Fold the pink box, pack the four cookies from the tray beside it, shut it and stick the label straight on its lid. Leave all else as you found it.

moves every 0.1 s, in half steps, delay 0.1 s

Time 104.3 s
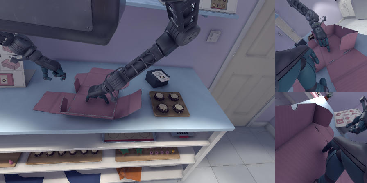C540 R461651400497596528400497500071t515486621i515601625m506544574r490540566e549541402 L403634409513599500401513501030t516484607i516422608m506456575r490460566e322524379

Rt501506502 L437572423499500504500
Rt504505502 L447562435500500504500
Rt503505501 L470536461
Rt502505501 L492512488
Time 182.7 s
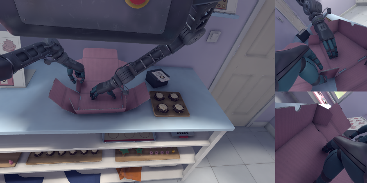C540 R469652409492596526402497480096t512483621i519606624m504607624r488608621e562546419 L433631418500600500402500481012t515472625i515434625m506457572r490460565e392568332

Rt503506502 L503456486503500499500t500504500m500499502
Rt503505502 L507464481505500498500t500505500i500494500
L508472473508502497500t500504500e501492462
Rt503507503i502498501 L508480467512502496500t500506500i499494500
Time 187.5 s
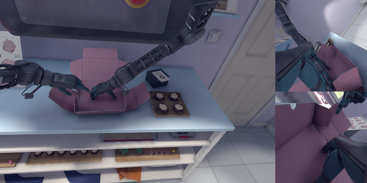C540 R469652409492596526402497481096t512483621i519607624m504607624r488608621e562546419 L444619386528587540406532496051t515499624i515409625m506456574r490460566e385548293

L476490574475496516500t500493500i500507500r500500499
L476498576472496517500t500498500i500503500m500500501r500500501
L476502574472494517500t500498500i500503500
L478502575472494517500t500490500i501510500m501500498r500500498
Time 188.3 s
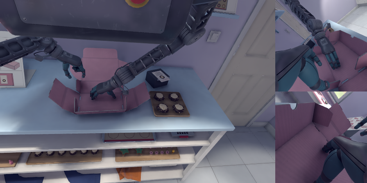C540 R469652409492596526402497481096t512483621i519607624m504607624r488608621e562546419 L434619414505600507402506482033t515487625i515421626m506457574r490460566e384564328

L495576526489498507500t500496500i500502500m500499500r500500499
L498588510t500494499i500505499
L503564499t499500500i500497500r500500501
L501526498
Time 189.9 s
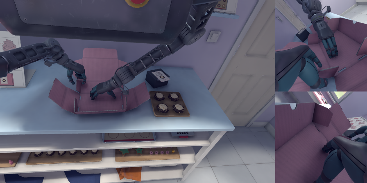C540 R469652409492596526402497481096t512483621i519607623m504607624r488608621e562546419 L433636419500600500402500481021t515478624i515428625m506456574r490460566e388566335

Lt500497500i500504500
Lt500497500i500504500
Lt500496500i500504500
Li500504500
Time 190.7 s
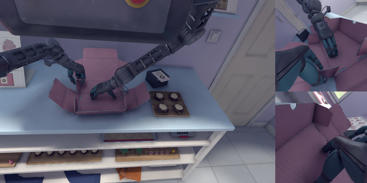C540 R469652409492596526402497481096t512483621i519607623m504607624r488608621e562546419 L433636419500600500402500481008t515470624i515437625m506456574r490460566e388566335

Lt500496500i501505500
Lt500496500i501505500
Lt500496500i500505500
Lt500496500i500505500
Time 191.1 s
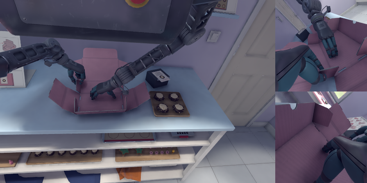C540 R469652409492596526402497481096t512483621i519607623m504607624r488608621e562546419 L433636419500600500402500481001t515465624i516443625m506456574r490460566e388566335

Lt499496500i500505500
Lt500496500i501505500
Lt500499500i501503500
Lt501492497i502509496m500500499r500500499
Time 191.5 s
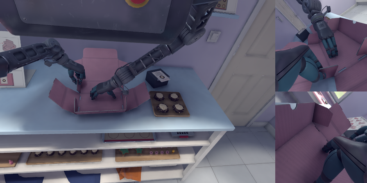C540 R469652409492596526402497481096t512483621i519607623m504607624r488608621e562546419 L433636419500600500402500481000t515462625i516447626m506456574r490460566e388566335

L499502497t502483493i503516492m500500497r500500497
Lt503477490i504521489
Lm500500497r500500497
L502500494506500502500m500500497r500500497
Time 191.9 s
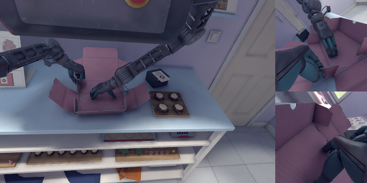C540 R469652409492596526402497481096t512483621i519607623m504607624r488608621e562546419 L433636419500600500402500481000t516461624i518449625m506456572r490459563e388566335

L508500490518500504500m500500497
L512500481522502504500m500500497r500500497
L511502472516502502500
L508504469510500502500m500500497r500499497
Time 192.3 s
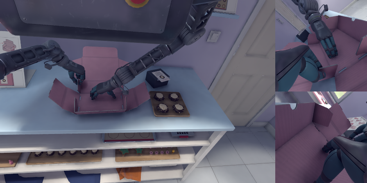C540 R469652409492596526402497481096t512483621i519607624m504607624r488608621e562546419 L434636417498599511402500482000t515460624i517449625m506456568r490459560e387565327

L506508466507500503500
L505510465507500503500
L505514465507500503500m500500497r500499498
L505518465506500500500
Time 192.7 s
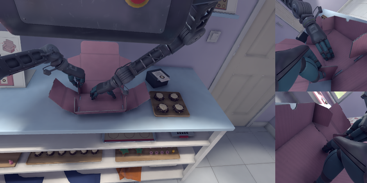C540 R469652409492596526402497480096t512483621i519607624m504607624r488608621e562546419 L435636411497598517402500481000t515460624i517448625m506456565r490458558e387563320

L506520466506500500500
L506522468506500502500
L507526471506500502500
L505524476504500501500
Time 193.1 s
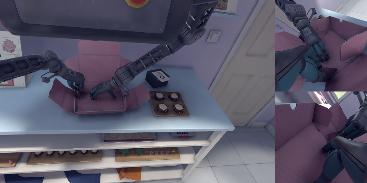C540 R469652409492596526402497481096t512483621i519607624m504607624r488608621e562546419 L436639406496597522402500481000t515460624i517448625m506456563r490458556e388562314

L501522485
L500516494
hold
hold
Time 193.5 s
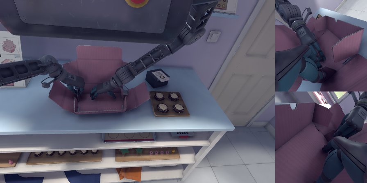C540 R469652409492596526402497480096t512483621i519607624m504607624r488608621e562546419 L437641404496597524402500481000t515460624i517448625m506456563r490458556e388561313

R511474500494510500500
R517428496486520503500t503502501i502502499m500502499r500502499e540460519
R519400488484532509500t502498499i501504498m500504498r500504498e565462503 L501512498
R524408481487542512500t501495497i500506497m500506497r500505497e579482472
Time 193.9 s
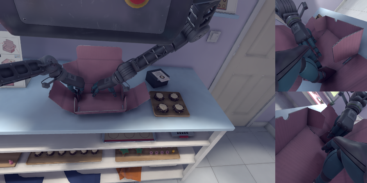C540 R471640408492598521400493493096t515485622i521606624m504609624r487610620e570540421 L437642404496597524402500481000t515460623i517448625m506456563r490458556e388561313

R528432470491548514500t500493496i500509495m500506497r500506497e583510439
R530448471494552515500t500496497i500507496r500503498e572524422
R531462469497554514500t499495497i500509494m500505497r500505496
R531466469497556514500t500497499i500507495r500503497 Lt505480492i504520491m500499499r500499500
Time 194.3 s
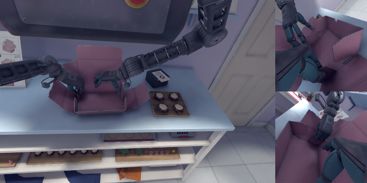C540 R477628402490598518405485529096t515479618i521613621m504615620r487615617e584544407 L437642404496597524402500481000t515460623i517448625m506456563r490458556e388561313

R531470469499556515500t501494497i500510493m500506496r500506496
R532474472500556517500t500497498i500505496
R531482473500558517500t499494495i500506495m500506495r500506496e517524434
R531490473502560518500e504526438
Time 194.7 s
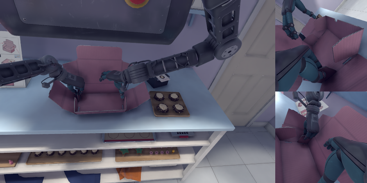C540 R483623397487597521426476563096t515474615i521621615m504622616r487622612e591548392 L437641404496597524402500481000t515460624i517449625m506455562r490457556e388561313

R533500476502562518500t500495495i500505495m500505495r500506495e495530438
R535510475503564520500t501495495i500506495m500506495r500506495e488534436
R534524479503566520500t501495495r500505495e479538437
R534538479504562518500t501495496i500504497m500504497r500504496e469538439
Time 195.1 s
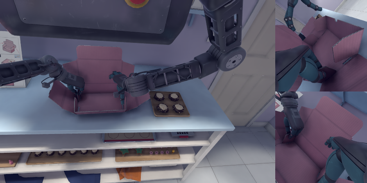C540 R489624393485595529465468588096t515467609i521628609m504628610r487629606e589555379 L437641404496597524402500481000t515460624i517449625m506455562r490457556e388561313

R525568484503548514500r500502498e461536451
R518588492501532509500e457534467
R508566507495516502500
R502526518487504500500
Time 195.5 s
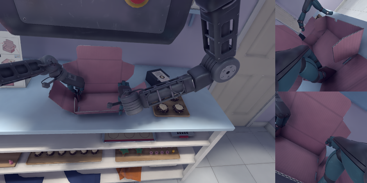C540 R493638391486593532491466594096t515463606i521630607m504630609r487631604e582561372 L437641404496597524402500481000t515460624i517448625m506455562r490457556e388562313

R497500525484498498500
R496496526486498497500t499501500
R497496525488498498500
R498498523488498498500
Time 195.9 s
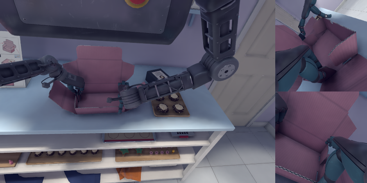C540 R492637396487596523489476596096t515463606i521630607m504630609r487631604e584559375 L437641404496597524402500481000t515460624i517448625m506455562r490457556e388561313

R500498517
hold
hold
hold
R499506504490500498500
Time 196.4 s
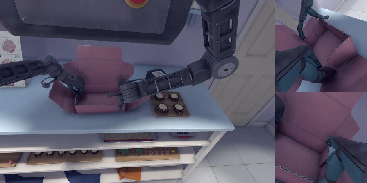C540 R492637398487597520489479597096t515464606i521630607m504630609r487631604e584559377 L437641404496597524402500481000t515460624i517449625m506455562r490457556e388561313

R495510507479498499500
R495514513475496497500
R498516512475496497500
R498518510475498497500
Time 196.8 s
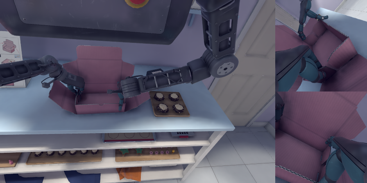C540 R491639399489599507487492599096t515463606i521630607m504630609r487631604e584558380 L437641404496597524402500481000t515460624i517449625m506455562r490457556e388561313

R497518507477498498500t500501501e495496524
R499514504
hold
R500506500500500500500t501501501
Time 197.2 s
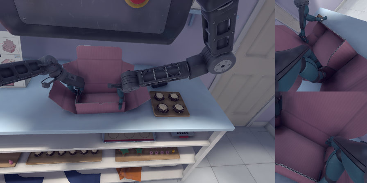C540 R491642400490599494486505599096t514464606i521630607m504631608r486631604e584557383 L437642404496597524402500481000t515460624i517449625m506455562r490457556e388561313

Rr502500501
Lt506479491
R501506503498500499500r502499501
R500508500496500499500
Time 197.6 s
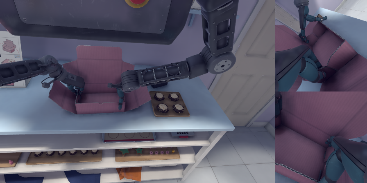C540 R491642400490599493486505599096t515464606i521630607m504631608r486632604e584557383 L437642404496597524402500481000t515460624i517449625m506455562r490457556e388561313

R500510500494500498500m500500499r502499500
R498512499494498500500
R497510501494498500500r503498501
R499508502
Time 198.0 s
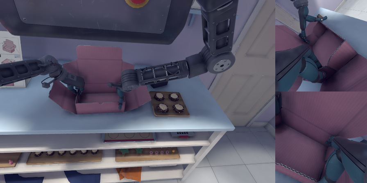C540 R491643399491599488485510598096t515464606i521630607m504631608r486632603e584557384 L437642404496597524402500481000t515460624i517449625m506455562r490457556e388561313

hold
Rm499500501
Rr504497502
hold
R497508501500500500500
